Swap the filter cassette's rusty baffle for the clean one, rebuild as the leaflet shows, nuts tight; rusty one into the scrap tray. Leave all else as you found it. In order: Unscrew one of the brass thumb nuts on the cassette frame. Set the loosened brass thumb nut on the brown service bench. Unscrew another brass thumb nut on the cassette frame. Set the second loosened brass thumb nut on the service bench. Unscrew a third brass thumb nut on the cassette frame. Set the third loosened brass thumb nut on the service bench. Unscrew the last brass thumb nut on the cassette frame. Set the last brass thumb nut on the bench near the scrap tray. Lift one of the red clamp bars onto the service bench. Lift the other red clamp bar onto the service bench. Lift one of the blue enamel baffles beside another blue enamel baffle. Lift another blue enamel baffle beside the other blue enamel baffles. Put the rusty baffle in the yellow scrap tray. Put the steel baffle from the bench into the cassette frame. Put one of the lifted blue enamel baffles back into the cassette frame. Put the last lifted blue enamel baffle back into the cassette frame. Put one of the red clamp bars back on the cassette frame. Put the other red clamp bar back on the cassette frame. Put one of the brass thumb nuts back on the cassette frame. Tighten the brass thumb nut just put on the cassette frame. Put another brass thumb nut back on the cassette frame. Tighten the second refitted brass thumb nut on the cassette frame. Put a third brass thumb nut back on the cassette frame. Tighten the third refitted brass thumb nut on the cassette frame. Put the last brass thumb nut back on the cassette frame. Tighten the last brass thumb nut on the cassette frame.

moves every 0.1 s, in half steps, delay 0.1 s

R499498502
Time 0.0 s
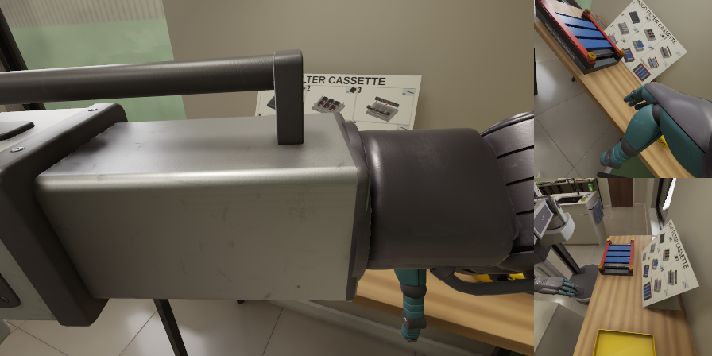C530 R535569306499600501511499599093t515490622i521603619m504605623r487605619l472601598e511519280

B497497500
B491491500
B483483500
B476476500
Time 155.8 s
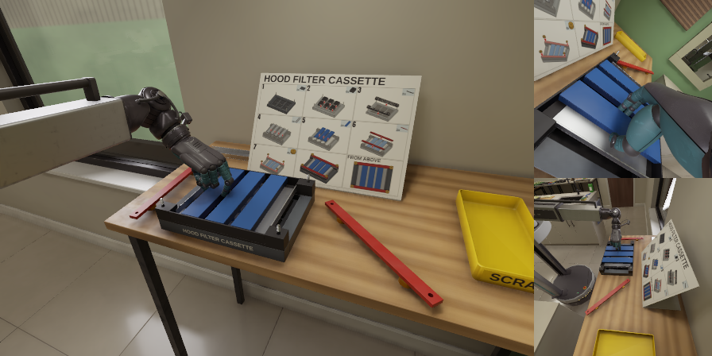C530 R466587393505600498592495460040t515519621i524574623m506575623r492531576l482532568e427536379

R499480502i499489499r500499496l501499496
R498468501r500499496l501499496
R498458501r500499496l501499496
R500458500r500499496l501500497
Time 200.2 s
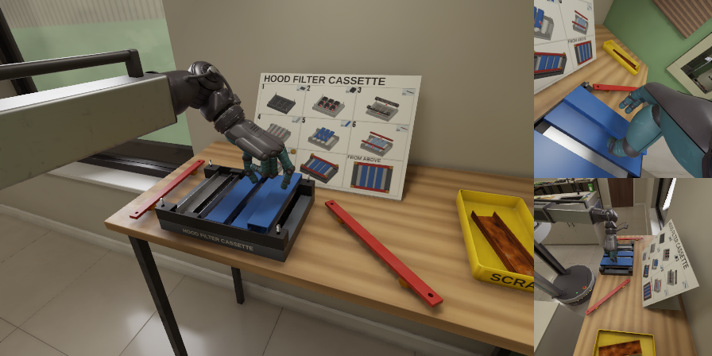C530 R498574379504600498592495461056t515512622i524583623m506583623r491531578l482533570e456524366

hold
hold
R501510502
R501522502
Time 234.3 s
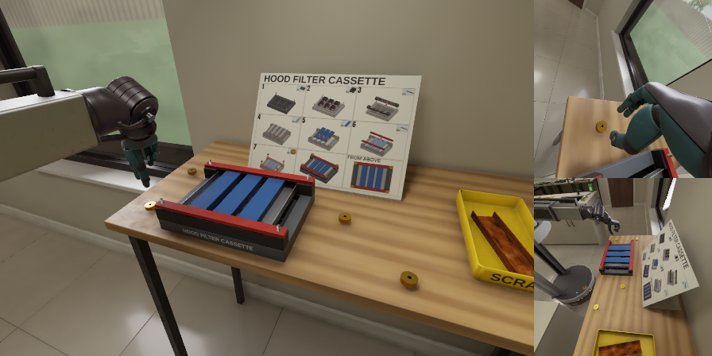C530 R423578396501600501447500585036t515522622i524573623m506574623r492532578l482532571e430528353

R499544502498480501500
R502524499
hold
hold
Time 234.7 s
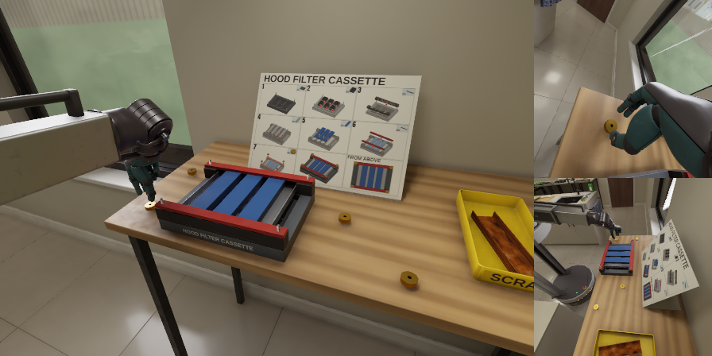C530 R421590397500600500431500572036t515522622i524573623m506574623r492532578l482532571e432536358

hold
R501510502
R499522504
R499530504
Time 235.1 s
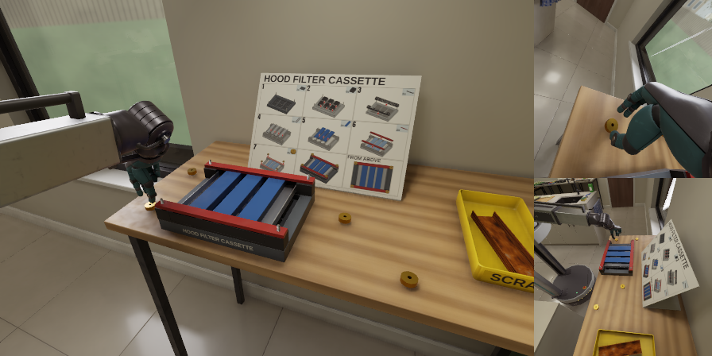C530 R421590397500600500431500572036t515522622i524573623m506574623r492532578l482532571e432537358

R501532502t500501500i500497500m500497500
R501528502t500505500i500494500m500494500
R500520500t500508500i500494500m500494500
R500510500t500510500i500494500m500494500
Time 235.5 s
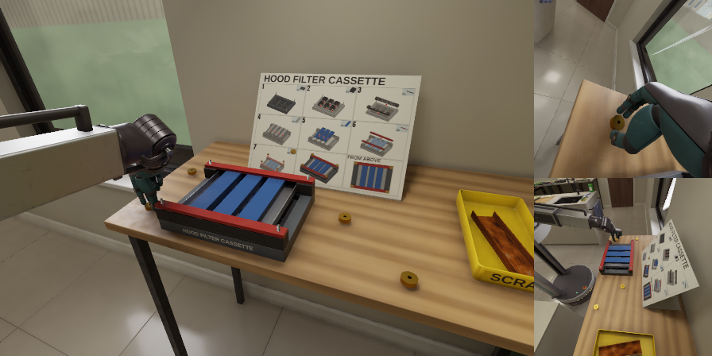C530 R421597397500600500431500572032t515523622i524570623m506571623r492532578l482532571e432543358

R502504499500498500500t500504500i500494499m500494499
Rt500500499i500498499m500498499
Rt501504498i499496499m500497499r500499498l501500499
R501500502t501510497i499495499m500497499r500499496l502499496
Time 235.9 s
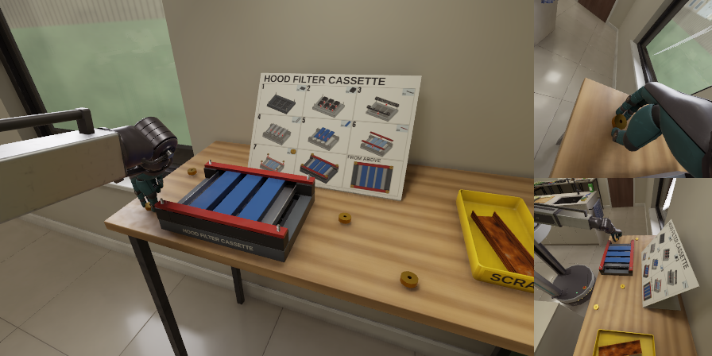C530 R421598397500600500430500572023t515528622i524566623m506565623r492532578l482532571e432544358

Rt502512496i499494499m500496498
R501498502i499493499m500496498r500499496l502499496
R500486500500496500500t501507498i499494499m500497499r500499496l502499496
R500468500500488500500r500499496l501499496
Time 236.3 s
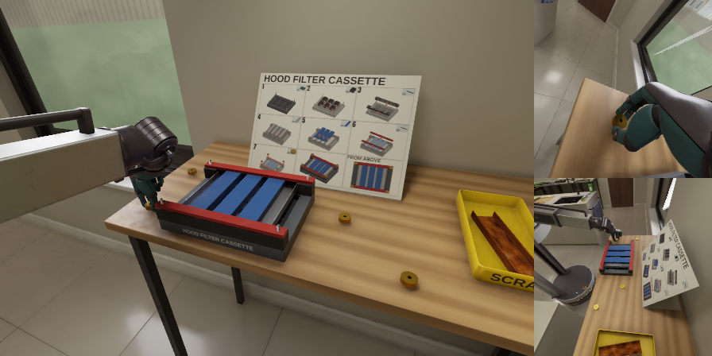C530 R421598397500600500430500572020t515530621i524566623m506565622r492530575l483531566e432544358

R500440500500470500500r500499496l501499496
R502416499500450500500r500499496l501500497
R505414497500442500500t501508498r500499496l501500497
R513426488498442501500t501510498i499493499m500496499r500499496
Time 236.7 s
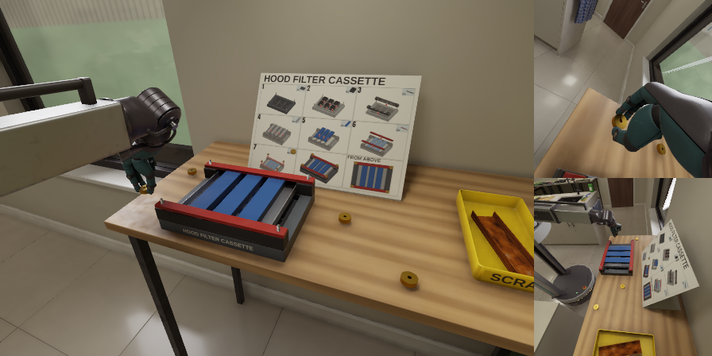C530 R421583397500600501413500550021t515529621i524565623m506564623r492529570l484530561e435533363

R528448472498442501500t501511497r500499496l500500498
R542470456498442501500r500499496
R554488440498442501500t502512496i499491498m500494498r500500496l500501499
R561496434498442501500l500501499
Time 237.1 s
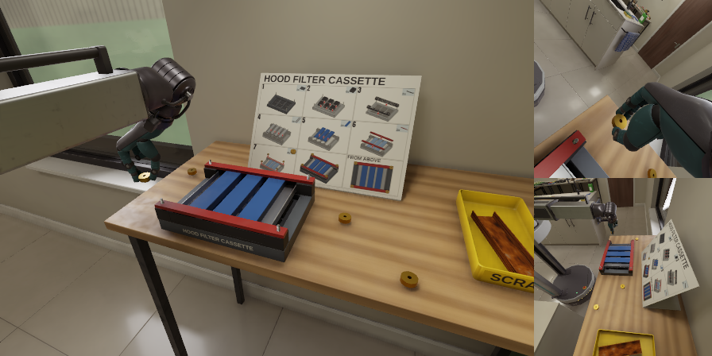C530 R428574389500600501400500508020t515530622i524565623m506564623r492528567l483530558e443523369

R548498448498454501500
R532500467498470499500
R516500483498484499500r500501497
hold
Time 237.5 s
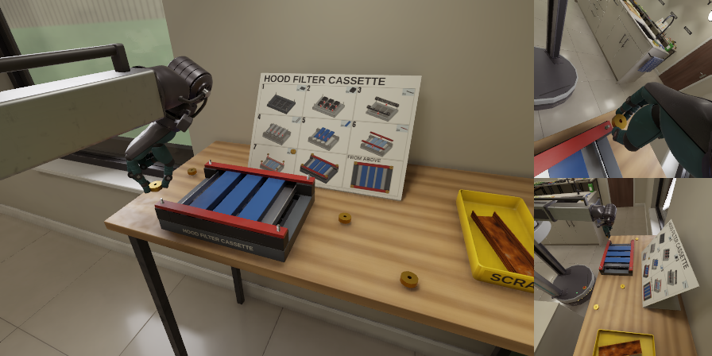C530 R437573379500600501402500478020t515530622i524565623m507564623r492528565l483531557e451522367

Rt502510497i499493499m499496499
Rt502508498i499494499m499497499
R501502502r499500499
R502516501
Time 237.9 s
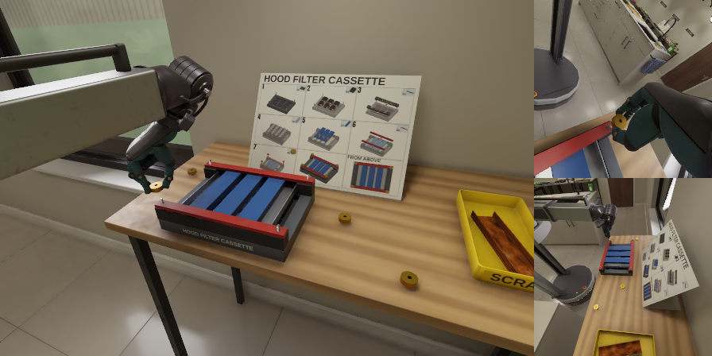C530 R437573379500600500403500477020t515529622i524565623m506564623r492529564l483531556e451522367

R502528499
R502528499
R502522499
R502512499
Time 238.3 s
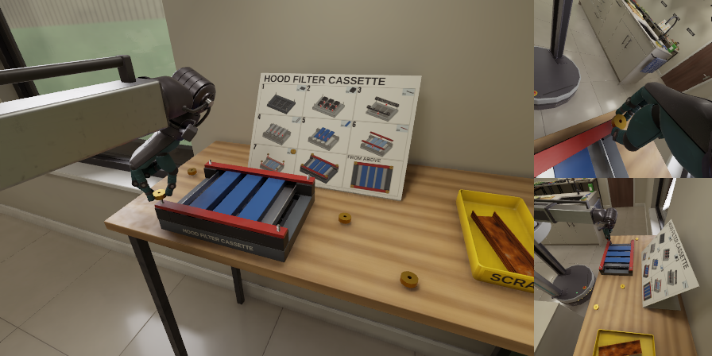C530 R438579378500600500403500477020t515529622i524565623m506564623r492529564l483531557e451526367

hold
hold
R499504502
R501508502500508500500
R501506502500550500500
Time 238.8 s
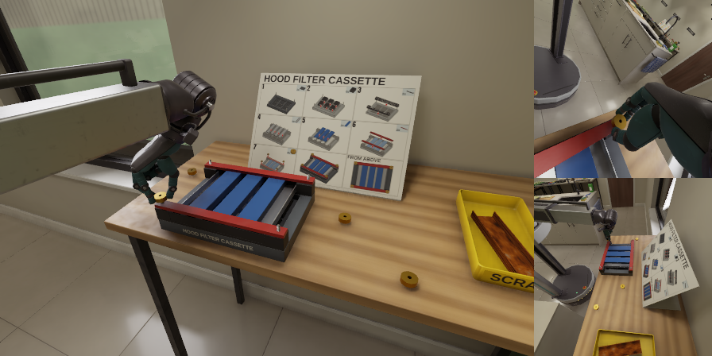C530 R438580378500600500403500477020t515529622i524565623m506564623r492529564l483531557e451528367

R500502500500594500500m500499500
R502502499502612499500t501511497i499493499m500498500
R502502499502614501500t502512496m500498499
R502502499502616501500t503513496i499492499m500496499
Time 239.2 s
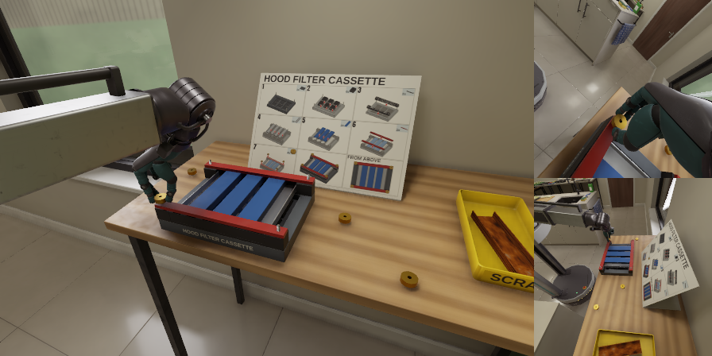C530 R438581378501600499406501535020t514529622i524564623m506563623r492529564l483531557e451529352

R500502500502616499500
R499500498502616499500
R499500498502616499500
R500500500501612498500
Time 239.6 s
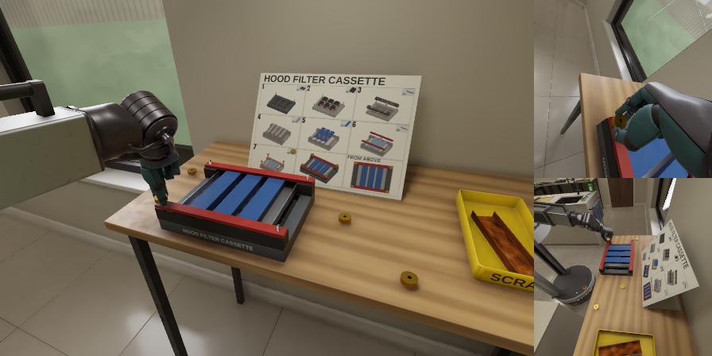C530 R438581378499600499467501595019t514530622i524564623m506563623r492529564l483531557e438528333

R498500501503608497500
R498500501503606497500
R498500501502604499500
R499500502500606500500t505512496i498492498
